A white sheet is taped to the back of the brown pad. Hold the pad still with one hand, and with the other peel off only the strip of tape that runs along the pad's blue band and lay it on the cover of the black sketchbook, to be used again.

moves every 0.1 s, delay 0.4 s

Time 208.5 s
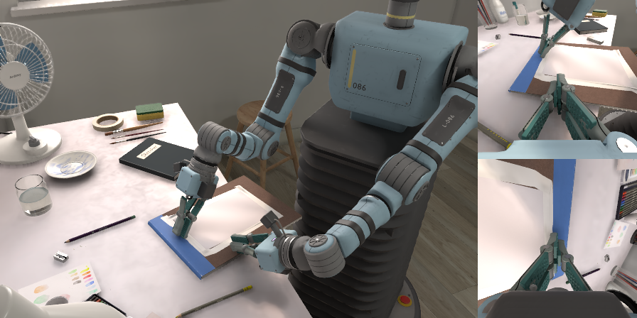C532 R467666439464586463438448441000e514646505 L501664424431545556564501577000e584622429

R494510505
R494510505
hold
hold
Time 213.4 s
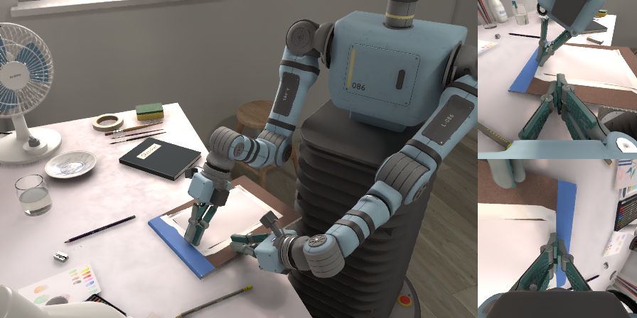C532 R474665433464586465437449441000e523646497 L501664424431546557564501577000e584622429

R497504501
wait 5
R496504500
hold
R496504501
R496504500
R496504500
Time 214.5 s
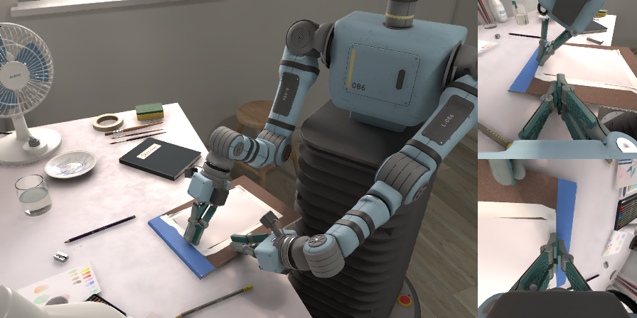C532 R474665433464586465437449441000e523646497 L501664424431546557564500577000e584622429

R495504500
hold
hold
R496504500
R495504500
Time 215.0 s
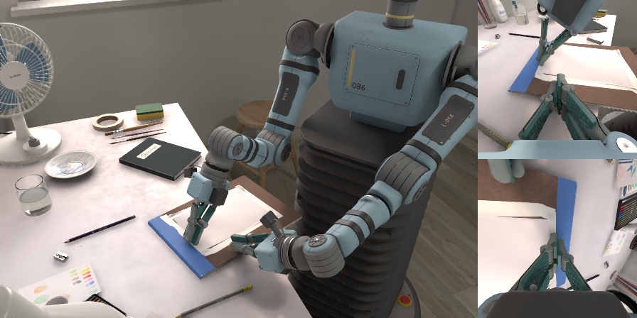C532 R474666434464586465437450441000e522646497 L501664424431546557564501577000e584622429

hold
hold
R495504500
hold
R495504499
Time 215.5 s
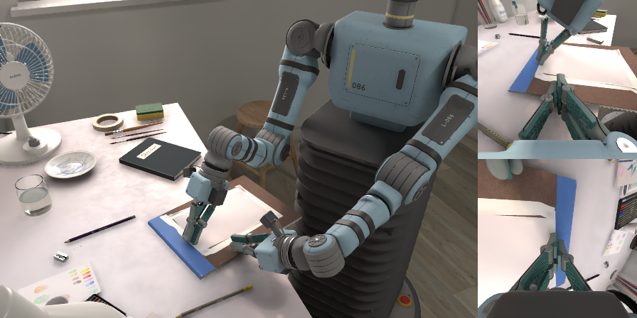C532 R473666434464586465437450441000e522646497 L501664424431546557564501577000e584622429

R495504499
hold
hold
R496505499
R496505500
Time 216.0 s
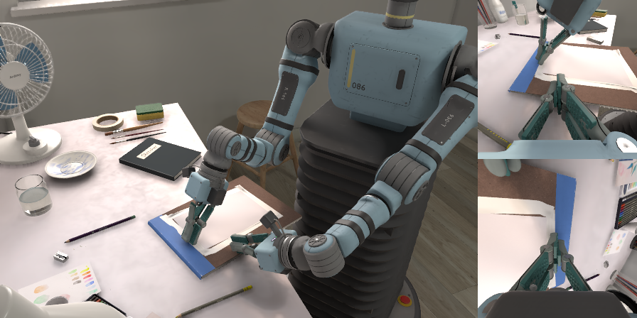C532 R473666434464586465437450441000e521646498 L501664424431546557564501577000e584622429

hold
R495504500
hold
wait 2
R497504500
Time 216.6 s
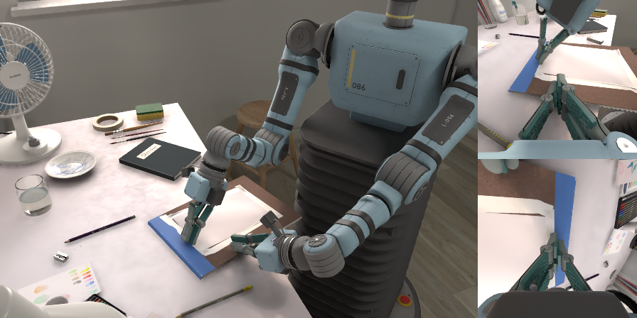C532 R472666434464586465437450441000e521646498 L501664424431546557564501577000e584622429

hold
R496504500
hold
R496504501
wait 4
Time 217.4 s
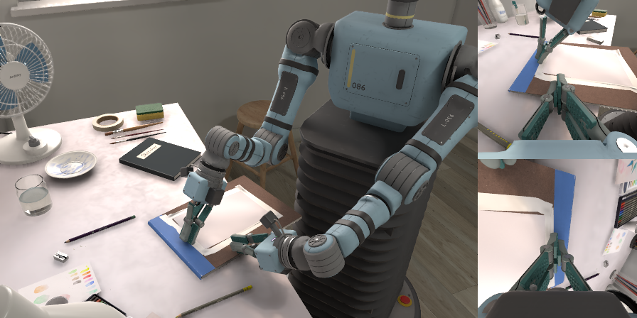C532 R471666434464586465437450441000e520645498 L501664424431546557564501577000e584622429

R496504501
hold
hold
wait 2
R497504501
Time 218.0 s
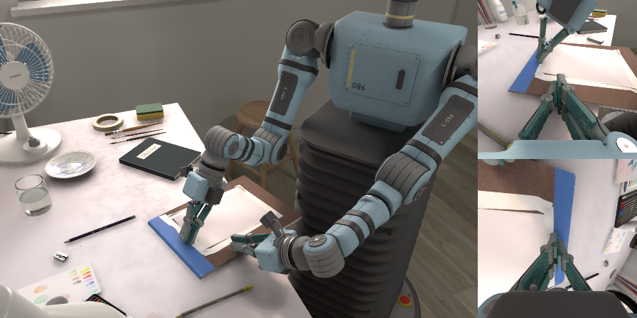C532 R471666435464586465437449441000e520646498 L501664424431546557564501577000e584622429

R496504501
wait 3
R496504501
hold
hold
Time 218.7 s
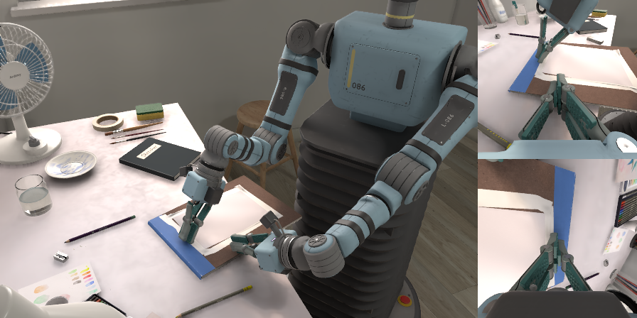C532 R471666435464586465437449441000e520646499 L501664424431546557564501577000e584622429

R497504501
hold
R496504501
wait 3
R497504501
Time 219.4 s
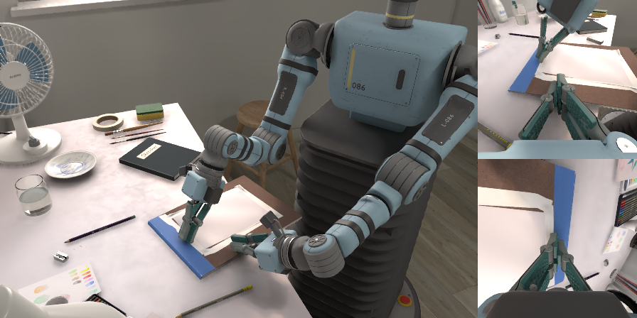C532 R471666435464586465437449441000e519646499 L501664424431546557564500577000e584622429

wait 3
R497502500
R497500500500501500500
R497496500499501501500
R497492500499502500500
R495493502498507498500
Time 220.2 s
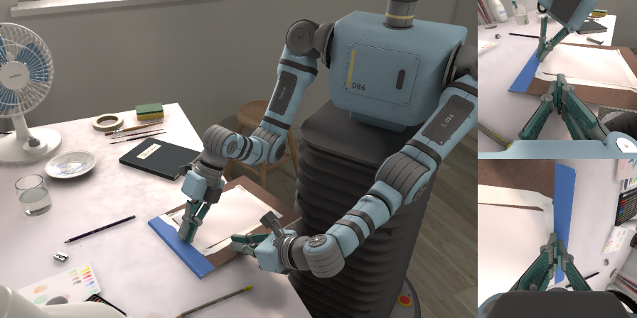C532 R470666435464586465437449441000e519646500 L501664424431546557564500577000e584622429

R493495504497512495510 L499509501
R491499508496517491507
R489501509496521488508
R488502511496526485500
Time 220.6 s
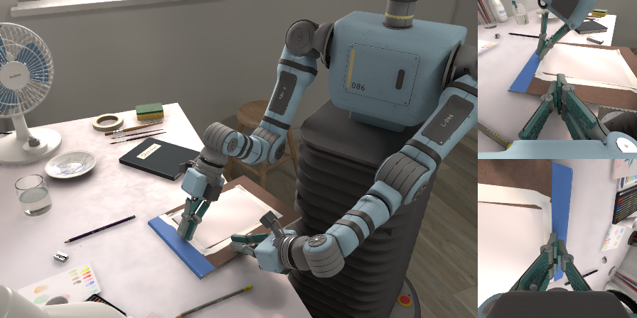C532 R470664436463586464437448442000e519645500 L501664424431546557564500577000e584622429

R487502513496529482504
R486502514495531479500
R485502515495533477503
R485502515496534476500
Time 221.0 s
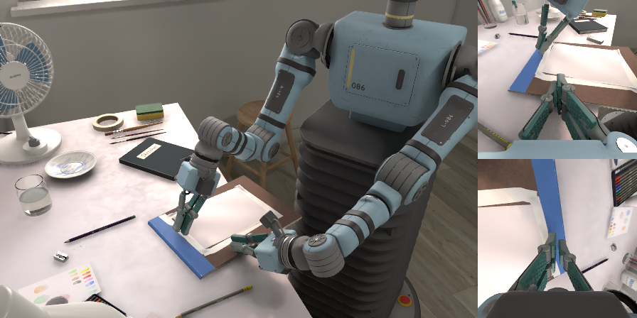C532 R467662439464588468421454461006e514644500 L501664424431546557564501577000e584622429

R485502515497533476503
R486501515498532476500
R487501514498531476500
R488501512499527479500
